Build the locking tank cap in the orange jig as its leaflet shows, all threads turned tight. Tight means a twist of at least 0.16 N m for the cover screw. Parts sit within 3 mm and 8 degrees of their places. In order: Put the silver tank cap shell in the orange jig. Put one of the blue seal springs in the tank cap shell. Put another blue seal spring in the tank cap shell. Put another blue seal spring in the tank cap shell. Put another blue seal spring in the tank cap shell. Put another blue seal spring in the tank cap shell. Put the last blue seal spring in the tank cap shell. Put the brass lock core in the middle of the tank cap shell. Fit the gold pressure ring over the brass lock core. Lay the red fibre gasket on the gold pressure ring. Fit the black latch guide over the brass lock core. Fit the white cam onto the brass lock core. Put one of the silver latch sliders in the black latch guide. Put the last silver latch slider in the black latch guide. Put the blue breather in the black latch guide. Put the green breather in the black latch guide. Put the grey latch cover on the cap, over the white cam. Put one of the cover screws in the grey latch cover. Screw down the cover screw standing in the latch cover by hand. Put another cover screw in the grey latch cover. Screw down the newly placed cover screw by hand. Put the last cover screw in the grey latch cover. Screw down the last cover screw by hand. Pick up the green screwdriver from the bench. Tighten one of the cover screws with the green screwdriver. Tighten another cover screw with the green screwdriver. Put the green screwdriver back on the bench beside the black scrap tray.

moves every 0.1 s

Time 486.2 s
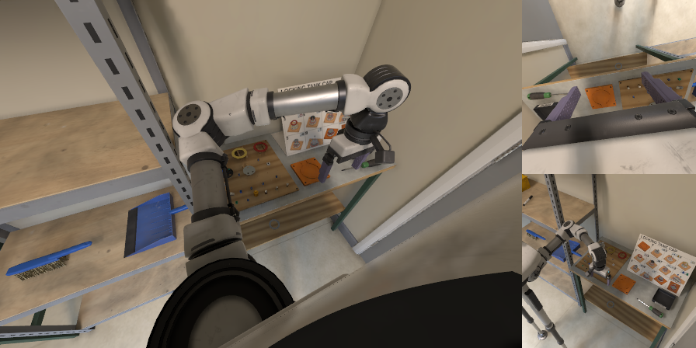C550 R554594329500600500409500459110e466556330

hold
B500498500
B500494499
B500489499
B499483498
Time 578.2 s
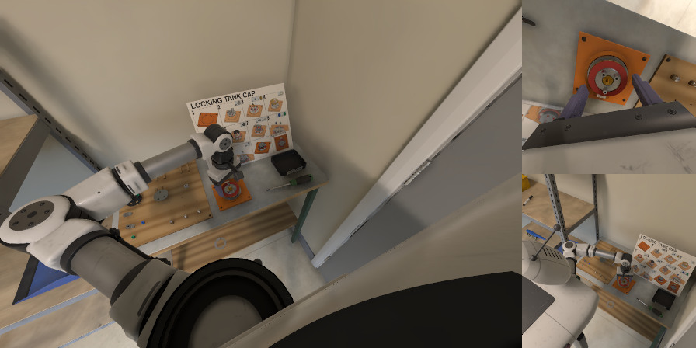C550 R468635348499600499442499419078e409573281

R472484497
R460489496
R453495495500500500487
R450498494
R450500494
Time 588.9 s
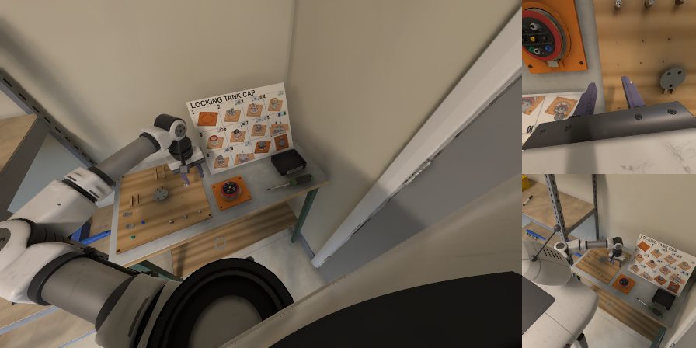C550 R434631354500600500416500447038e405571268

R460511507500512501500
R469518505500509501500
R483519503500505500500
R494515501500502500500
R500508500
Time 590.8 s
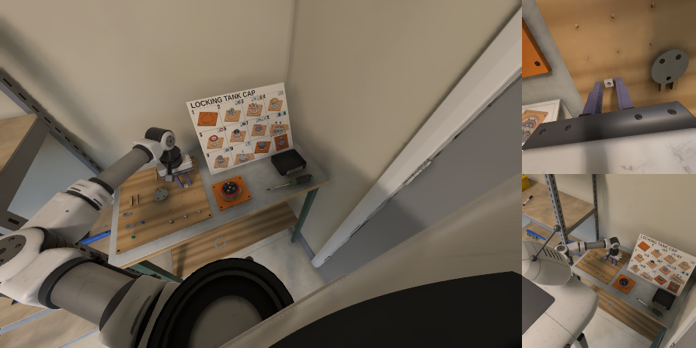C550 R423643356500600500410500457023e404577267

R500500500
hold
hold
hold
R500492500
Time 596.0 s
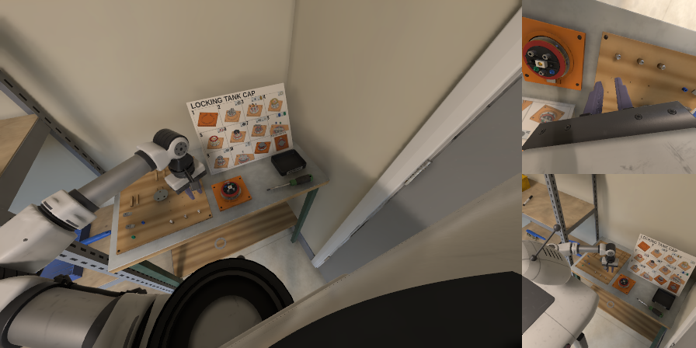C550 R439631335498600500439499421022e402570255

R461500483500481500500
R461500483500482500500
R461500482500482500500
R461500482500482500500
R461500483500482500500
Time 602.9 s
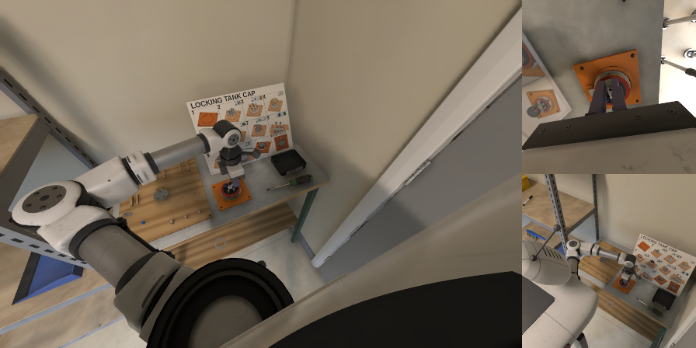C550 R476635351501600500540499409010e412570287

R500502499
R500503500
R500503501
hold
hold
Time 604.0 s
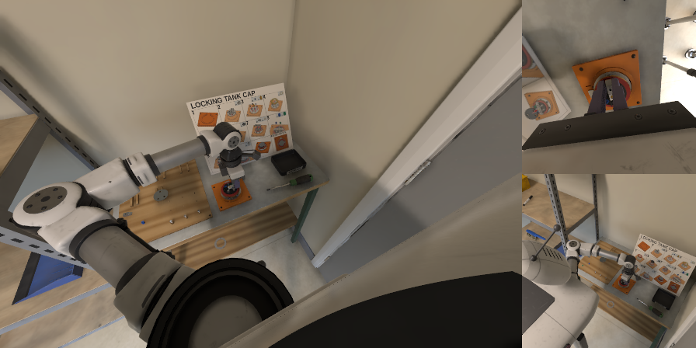C550 R475636351501600500540500409014e411570286

hold
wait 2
R498493499
R493486498
R479486494500501500500
R464491490500502500507
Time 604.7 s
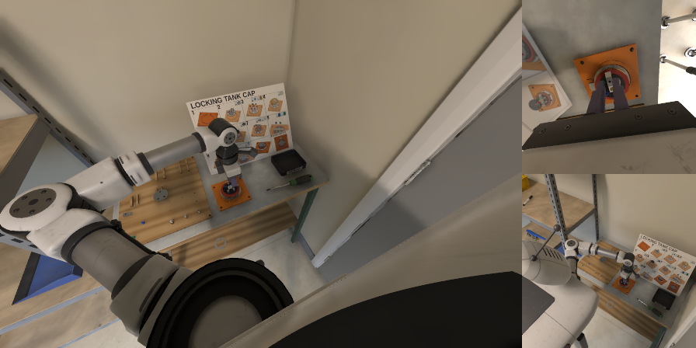C550 R471632350501600501540500408014e410568283

R454496487
R449499486500502500500
R448500486
R448500485499502501500
R448500485499502501500
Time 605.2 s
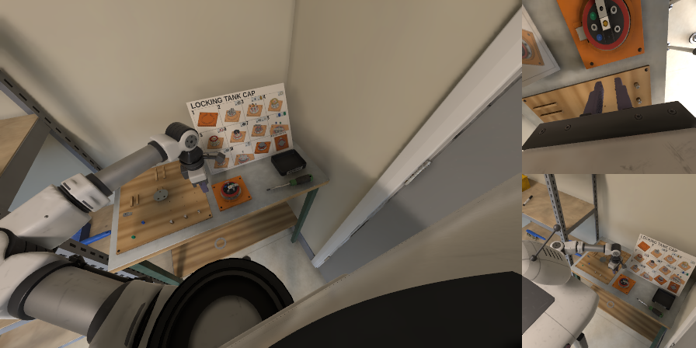C550 R445631342501600500537500407021e403568262

R448500485500502500500
R448501485500502500500
R448500486500502501500
R448500486500502501500
R448500486500502500500e500504479
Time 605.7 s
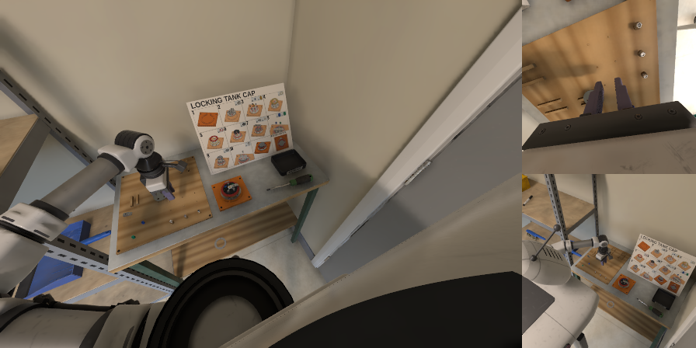C550 R417631335500600500533500406021e402568245

R448500485500502500500e500506482
R448500485500502501500
R448501485499502501500
R450504486
R457510488500501501500
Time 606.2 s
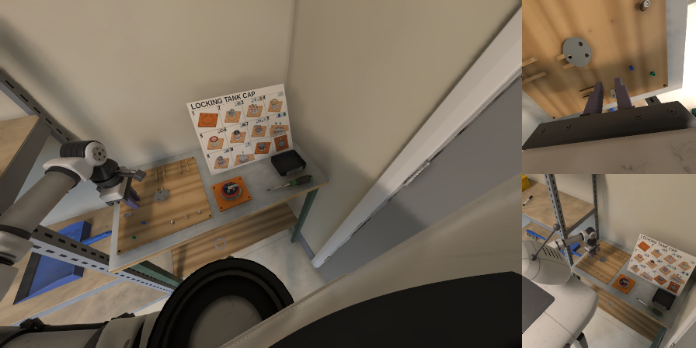C550 R389632327500600499530499404021e402571237

R466517491
R481519495500501500500
R493516498
R499509500
R500503500500500501500
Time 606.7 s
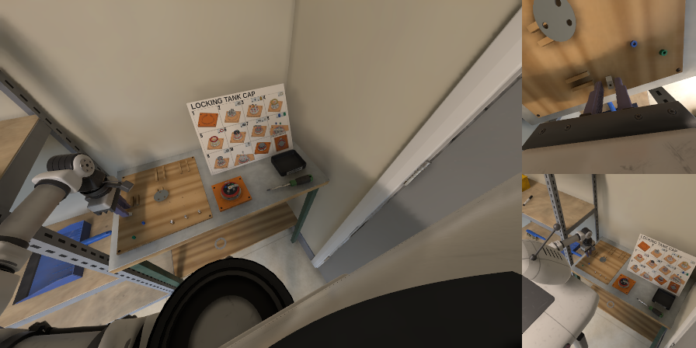C550 R380640324500600500528499404021e402575237

hold
R501500500
hold
hold
hold
R500504500
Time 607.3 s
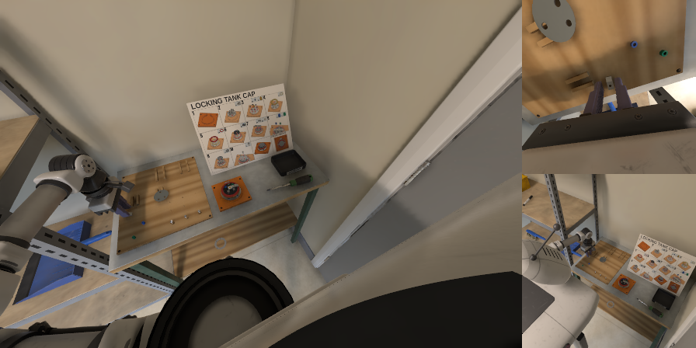C550 R380640324500600500528500404021e402575237

R500508500500499500500
R500510500
R500508500
R500505500
hold
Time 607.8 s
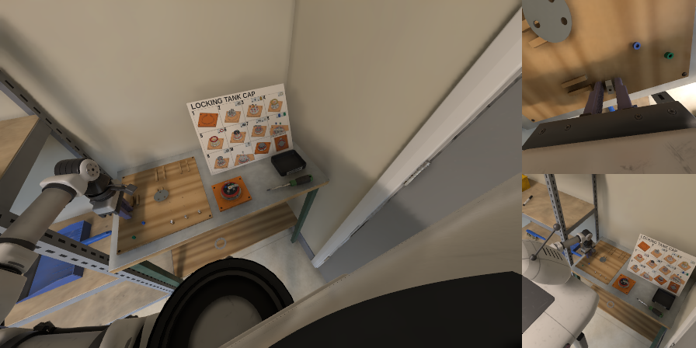C550 R380644324500600499529500404021e402577237

hold
R500500500500500500478
hold
hold
hold
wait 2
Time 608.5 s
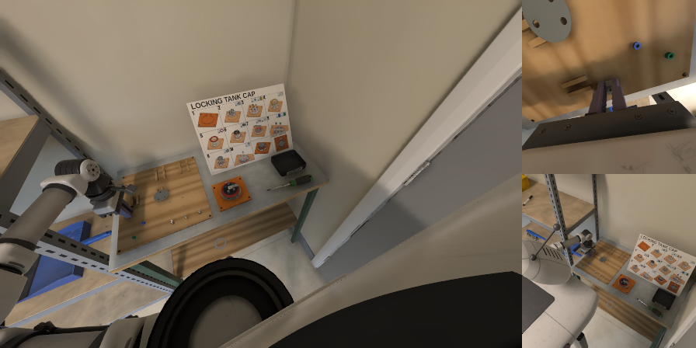C550 R380644324500600499529500404010e402577237

hold
hold
R500492500
R500483500
R502475501500498500500
R505473501500495500500
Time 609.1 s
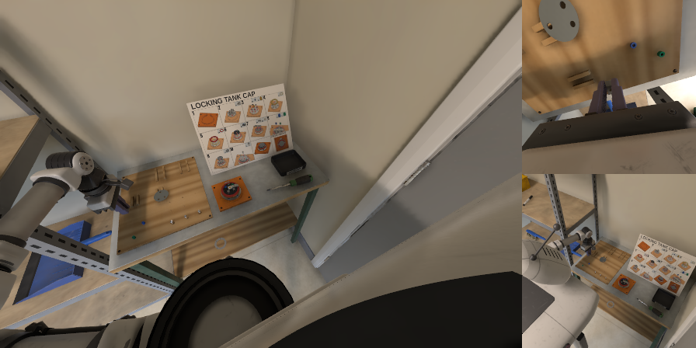C550 R381637324500600500531500405010e402574237

R508479502500491500500
R511487503500487500500
R513494504500485499500
R514496504500484499500
R515497503500484500500
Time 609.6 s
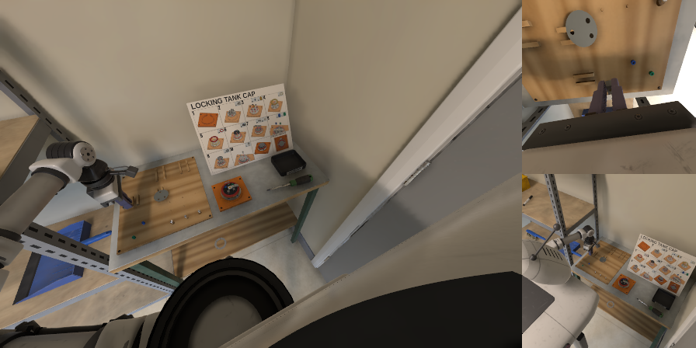C550 R387631326500600500554500416010e402570237

R515497503500484500500
R515498504500483500500
R516499505500482500500
R517500504500482500500e500501502
R516500504500482500500e500501503
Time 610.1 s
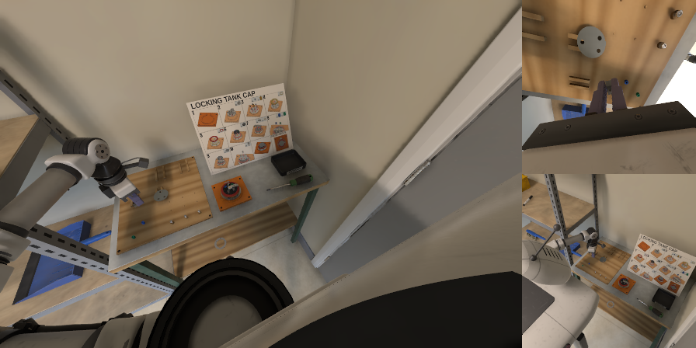C550 R396630328500600500578500438010e402568238

R516500504500481499500e500499504
R516500505500481499500e500498503
R517500504500482500500e500498504
R517500504500482500500e500498504
R516500504500482500500e500498504
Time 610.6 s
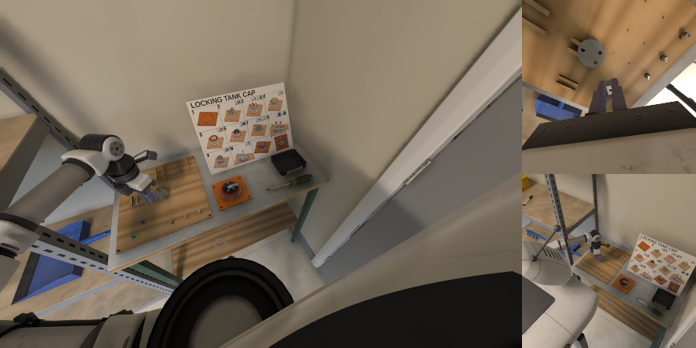C550 R404629330500600500595500468010e402566240

R516500504500482500500e500498506
R516500505500481500500e500497506
R516500505500481500500e500497506
R516500504500482500500e500498506
R517500504500482500500e500498506
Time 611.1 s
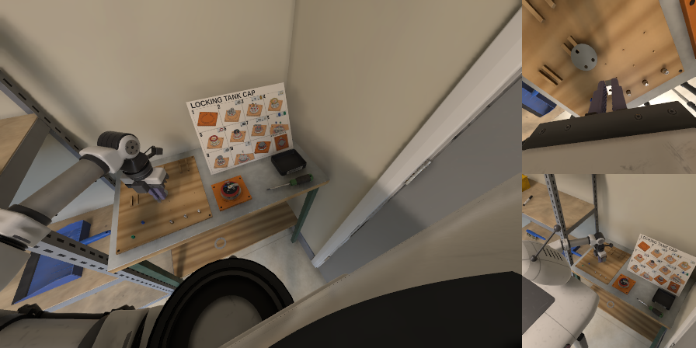C550 R413629332500600500600500502010e402565242

R517500504500482500500e500498506
R517500504500482500500
R516500504500481500500
R516500504500481499500
R516500504500482499500
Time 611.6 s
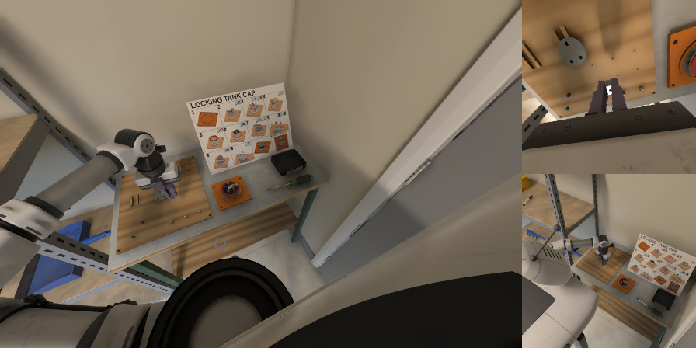C550 R422630335501600500593499536010e402564246

R516500505500482500500
R516500505500482500500
R516500504500481500500
R516500504500481500500
R517500504500482500500
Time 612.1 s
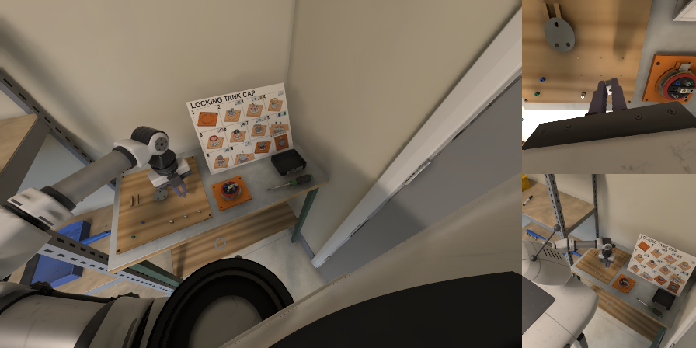C550 R431630337500600500576500565010e403562251

R517500504500482500500
R516499504500482500500
R516499504500482500500e501499510
R516500504500481500500
R517500504500481500500
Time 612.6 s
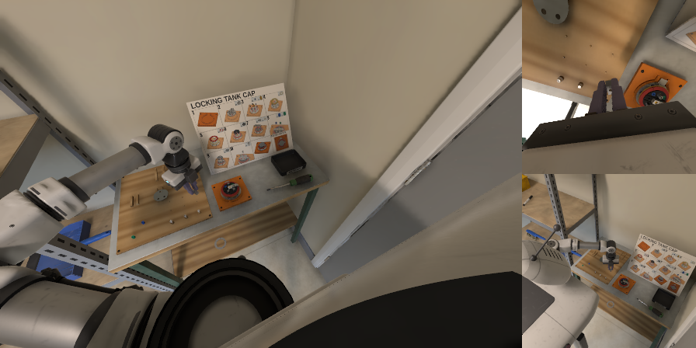C550 R440630339500600500549500587010e403561256

R516500504500482500500
R516500504500482500500
R517500505500482500500
R517500505500481500500
R517500504500481500500
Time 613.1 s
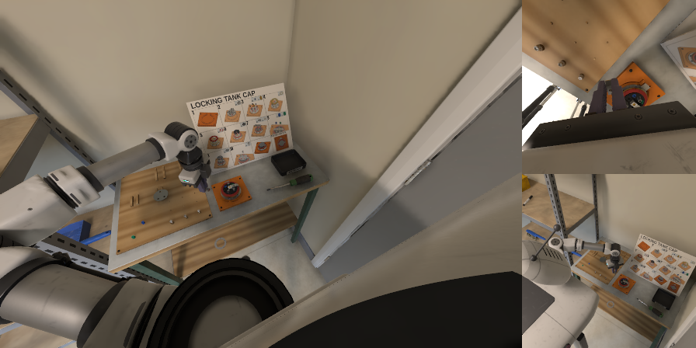C550 R448630341500600500517500599010e405558262

R516500504500482500500
R516500504500482500500
R515500504500482500500
R514500504500484500500
R509500502500490500500
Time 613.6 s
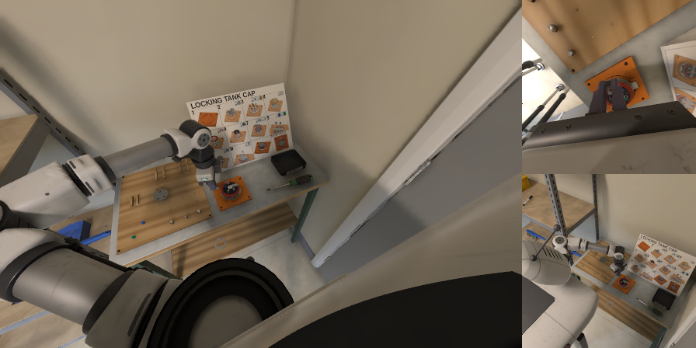C550 R456630343500600500485500599010e407556269

hold
R500500500
hold
R501500500500499500500
R506501502500493500500
R512502503500487500500
